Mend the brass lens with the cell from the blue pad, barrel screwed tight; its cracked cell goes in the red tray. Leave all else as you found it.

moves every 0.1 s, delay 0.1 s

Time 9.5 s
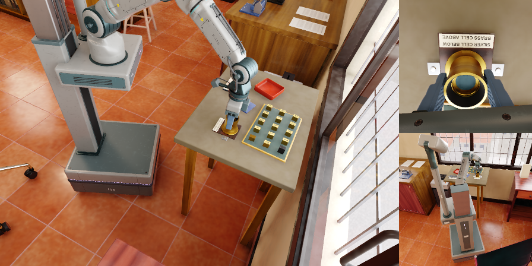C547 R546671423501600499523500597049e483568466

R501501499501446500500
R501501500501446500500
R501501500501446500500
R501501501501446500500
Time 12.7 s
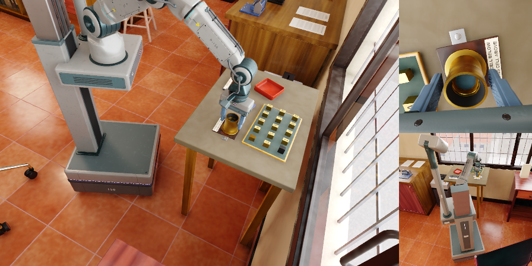C547 R546671422501600500421501561062e478569457

R500500500500554500500
R500500501500554500500
R500500500500554501500
R500500500500554500500
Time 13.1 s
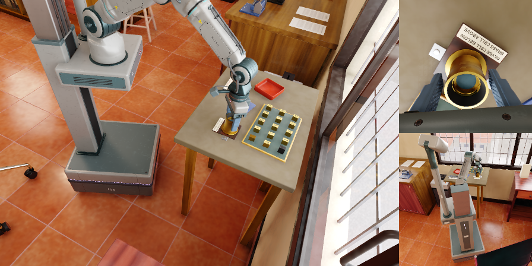C547 R546671422501600500489500599062e481568463

R500500500500553500500
R500499500500553500500
R500500500500554500500
R500500500500554500500
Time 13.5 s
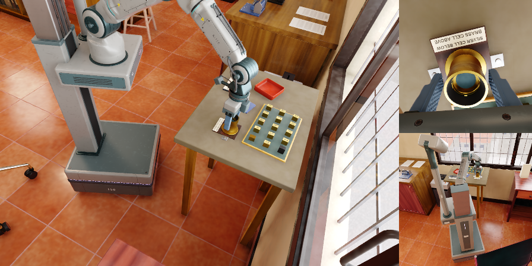C547 R546671422501600500563499578062e485568469

R500500500500554500500
R500499500500553500500
R500500500501553500500
R500500500501554500500
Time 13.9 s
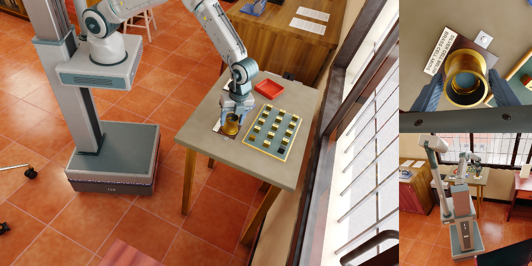C547 R546671422501600500600499509062e488570474

R500500500500554500500
R500499500500554500500
R500500500500554500500
R500500500500553500500
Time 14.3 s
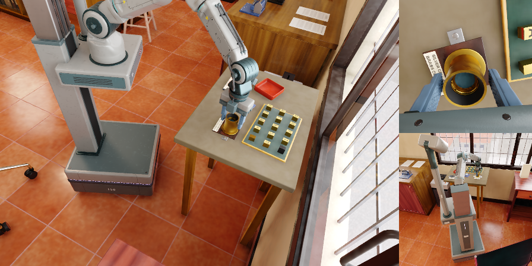C547 R546671422501600500576499435062e492572480

R501500500500553500500e510510514
R500499500500554500500
R500500500501554500500
R500500500501552500500
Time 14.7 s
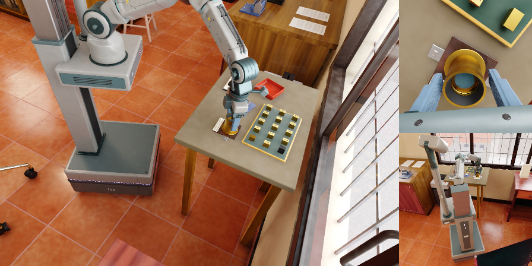C547 R546671422501600500507500400062e496576485

R500500500500544500500
R501500501500533500460
R500500500500518500460
R499500499500504501460
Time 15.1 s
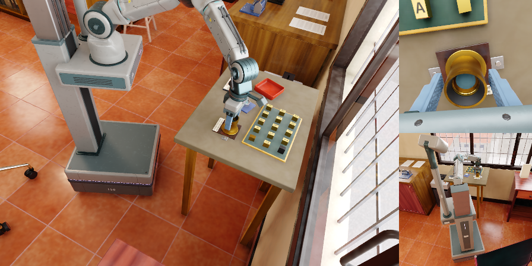C547 R547671423501600500445501417054e498579489

R500500500500488500490
R500500500500475500490
R500500500500461500490
R499500500500451500500
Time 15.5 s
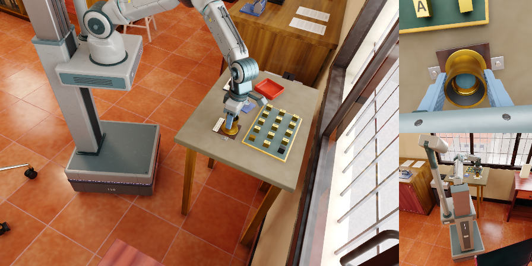C547 R546671423501600500456501410049e497578488

R499501500500447500500
R499501499499447500500
R499501499499446500500
R499501499499446500500
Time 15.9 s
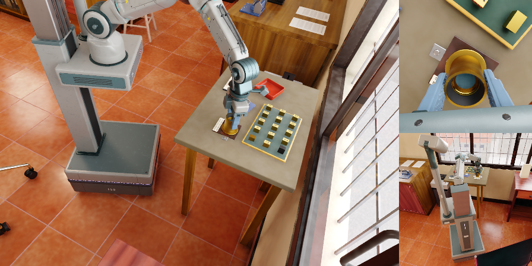C547 R546671423501600500529500404049e494574483

R499501499499446500500
R499501499499446500500
R500501499500446499500e493495490
R500501499500447499500
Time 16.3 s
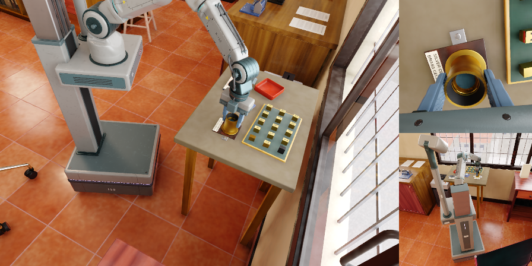C547 R546671423500600500589500455049e491571478

R500501499500447499500
R500501498500446499500
R500501498500446499500
R500501498500446499500
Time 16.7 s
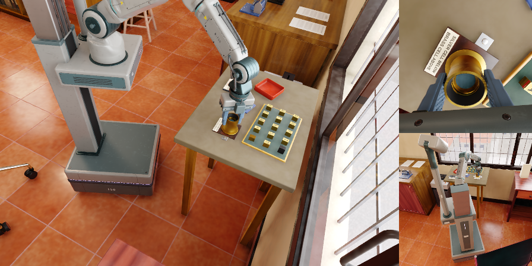C547 R546670423500600500595500532049e488570474

R500501499500447499500
R501501499500447499500
R501502499501446499500
R501502499501446499500
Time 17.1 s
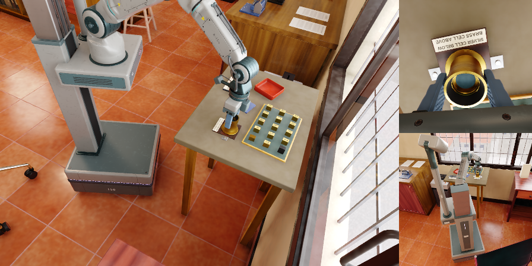C547 R546670423500600500544500590049e484568468

R501502499501446499500
R501502499501446499500
R500502500501446500500
R500502500501447500500
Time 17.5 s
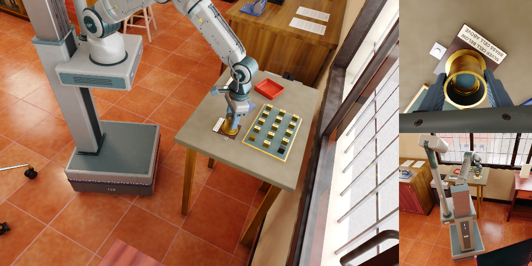C547 R546670422501600499466501594049e480568462

R500502500501446500500
R500502500501446500500
R500502501501446500500
R500502501501446500500
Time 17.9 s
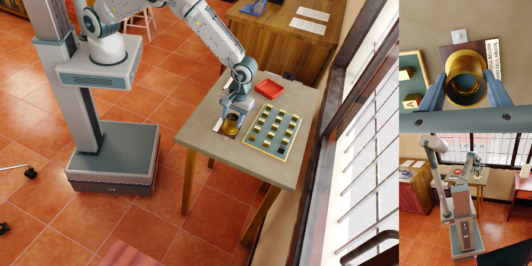C547 R546670422501600499409501541049e477568456

R500502501501446500500
R499502501501446501500
R499502501501446501500
R499502501501448501500
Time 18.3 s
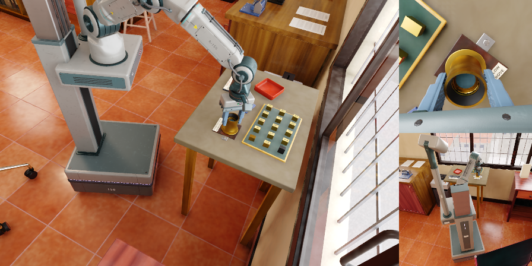C547 R547670422502600499407501463049e473570450

R499502501501456501500
R499502501500467501513
R499502501500482501500
R499502501
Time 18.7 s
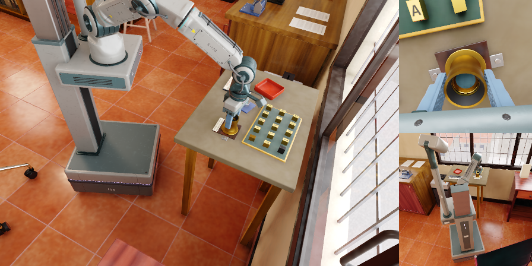C547 R547670422502600500448500415062e470572446

hold
hold
hold
R500500500500512500500
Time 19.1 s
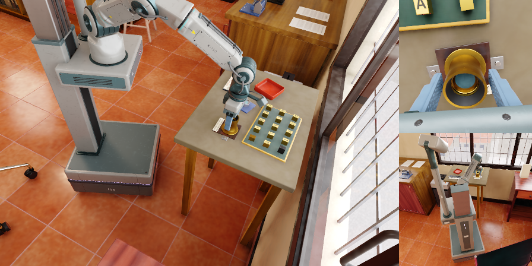C547 R546671422501600500452500412062e470573445

R500500500500526500500
R500499500500539500500
R500499500500549500500
R500500500500553500500
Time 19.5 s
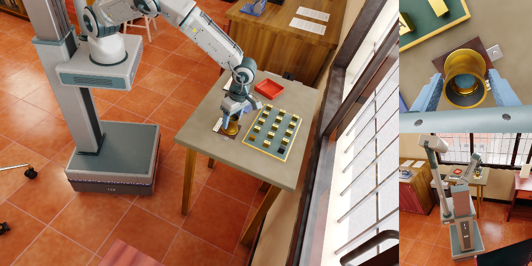C547 R546671422501600500420501440062e472571447

R500500500500554500500
R500500500500554500500
R500499500500554500500
R500499500500553500500
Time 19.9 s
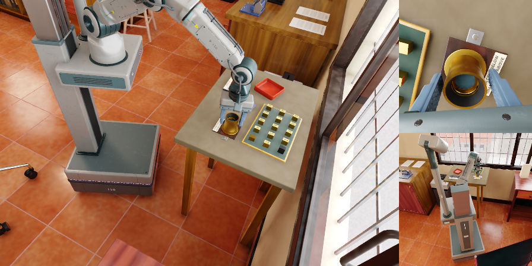C547 R546671422501600500401501516062e475569453

R500500500500553501500
R500500500500554501500
R500500500500554500500
R500499500500554500500
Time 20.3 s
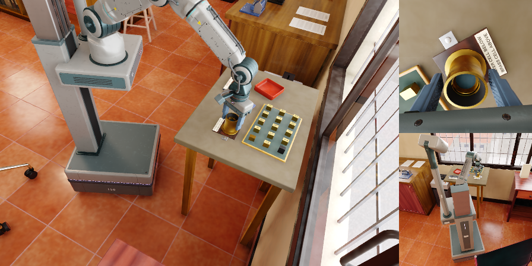C547 R546671422501600500443500582062e479568459

R500500500500554500500
R500500500500554500500
R500500500500553500500
R500500500500553501500
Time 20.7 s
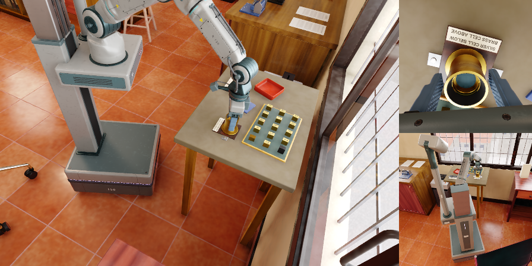C547 R546670422501600500519500598062e482568465

R500500500500554501500
R500500500500554500500
R500499500500554500500
R500500500500554500500
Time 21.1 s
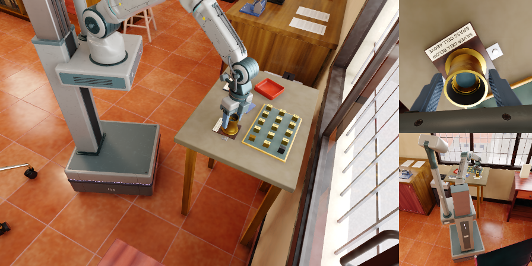C547 R546671422501600500583499555062e486569470

R500500500500553500500
R500500500500553500500
R500500500500554500500
R500500500500554500500
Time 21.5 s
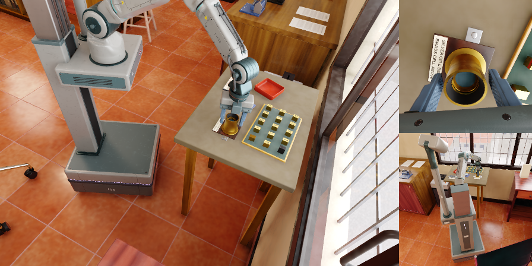C547 R546671422501600500598499479062e490570476

R500499500500554500500
R500499500500554500500
R500500500500553500500
R500500500500553500500
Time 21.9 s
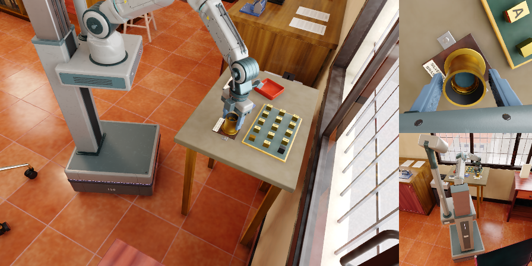C547 R546670422501600500553500415062e493573481

R500500500500554500500
R501500500500554500500
R500500500500552500500
R500500500500544500500
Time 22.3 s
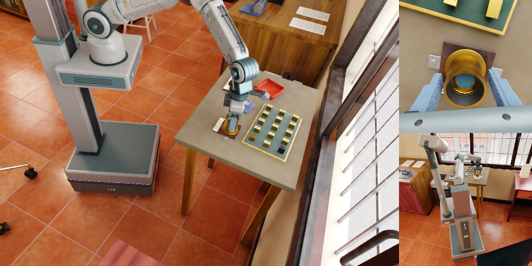C547 R546670422501600500477500403062e496576486

R500500500500533500460
R500499500500518500460
R500500500500504500460
R500500500500488500490e500500500
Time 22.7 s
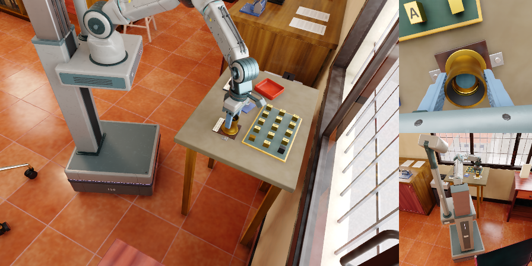C547 R546671422501600500440500420049e498579489

R500500500500475500490
R499500500500461500490
R499500500500451500500
R499500500500447500500
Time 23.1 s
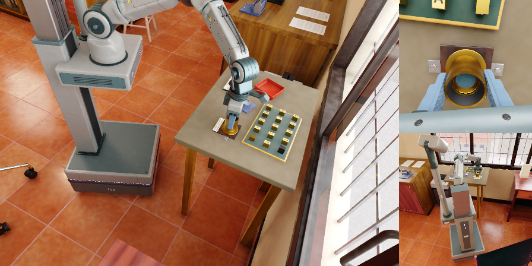C547 R547670423501600500480500402049e497577487

R499500499500446500500
R499500499500446500500
R499501499499447500500
R499501499500447500500
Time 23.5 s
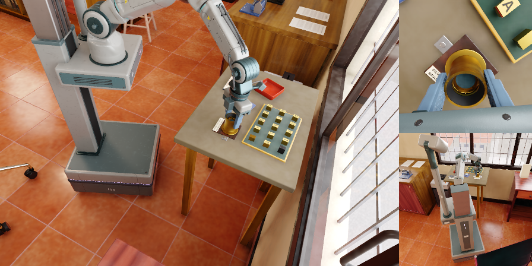C547 R547670423501600500556500417049e494574482

R499501499500446499500
R499501498500446499500
R500501498500446499500
R500501498500446499500
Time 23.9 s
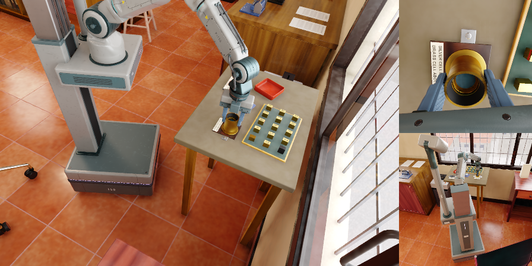C547 R546670423500600500598500482049e490571477

R500501498500446499500
R500501498500446499500
R500501498500447499500
R501501498500447499500
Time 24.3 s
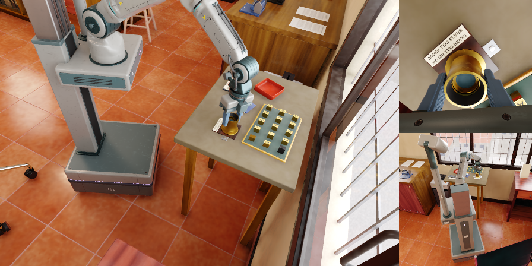C547 R546670423500600500581500558049e487569472

R501501498500446499500
R501501499500446499500
R501501499501446499500
R501501499501446499500
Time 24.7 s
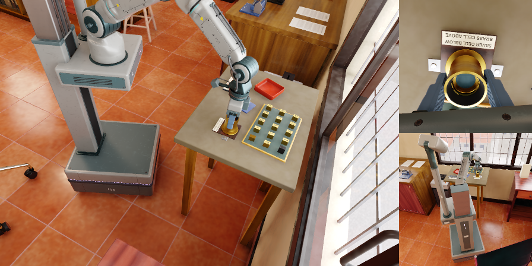C547 R546670423500600499515501599049e483568466

R501502499501446499500
R501502500501447500500
R501502500501446500500
R501501500501446500500
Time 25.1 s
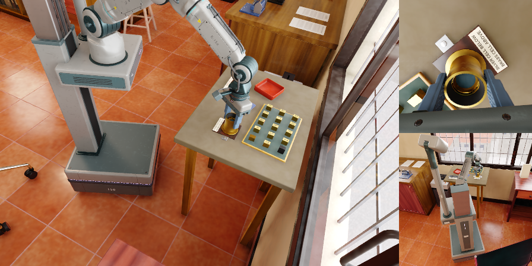C547 R546670422501600499440501580049e479568460

R500501500501446500500
R500501501501446500500
R500500501501446500500
R500500501500446500500
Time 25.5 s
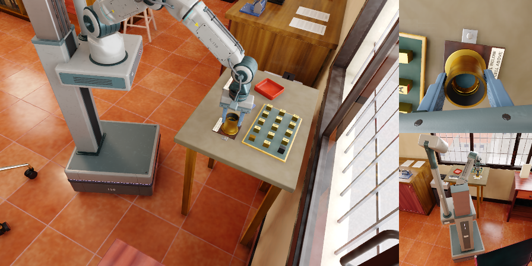C547 R546670422501600499401501513049e475569454

R500500501501447500500
R499499501501447500500
R499499501501448500500
R499498501500456500500
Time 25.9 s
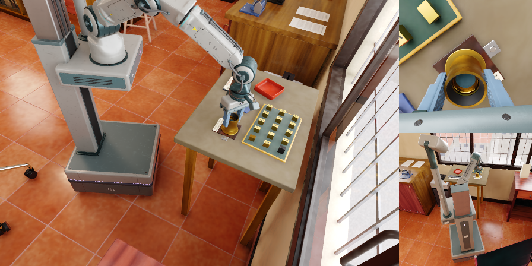C547 R547670422502600500421501438049e472571448

R499498501500467501500
R499498501500482501500
hold
hold
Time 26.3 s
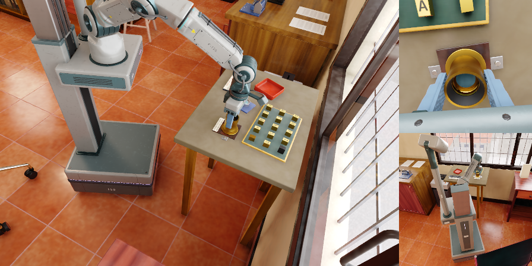C547 R547669422501600499452500412049e470572445

R498498501
R498497501
R498496501
hold
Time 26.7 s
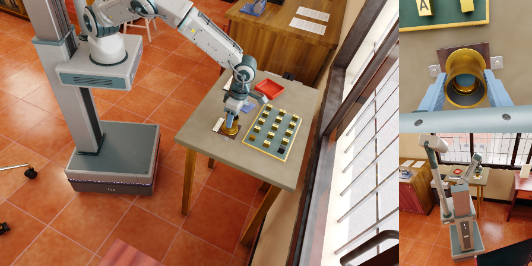C547 R547669422502600499452500412049e470572445

hold
R499499500
hold
R499498500
R499492501
